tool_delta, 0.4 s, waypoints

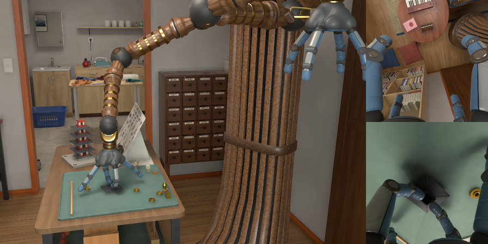R -321 696 1527, 0 100 0, 51 0 -86, 22, tips 0 -21 163, 145 0 158, 0 21 163, -141 0 162. L 392 114 1006, 0 100 0, -72 0 70, 195, tips 0 110 179, 110 0 179, 0 -110 179, -110 0 179. Base. Camera 721, 0 25 97, 100 -1 0

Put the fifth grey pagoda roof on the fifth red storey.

R500500490500500500485t500504497i486500510m500493496r507500505 L500500500 B500500500
